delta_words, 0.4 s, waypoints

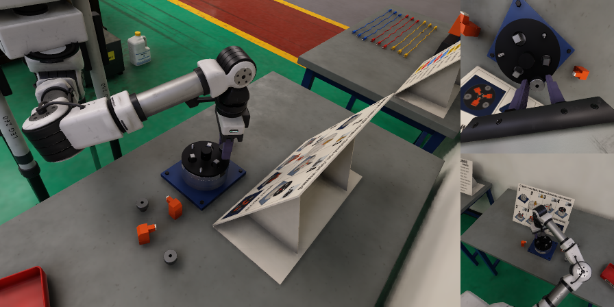R 48 526 540, 1 100 0, -17 0 99, 35. Base. Camera 1467, 8 71 70, 99 -12 0

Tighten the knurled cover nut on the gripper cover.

R right 0 ccw 1 close 21 B500500500
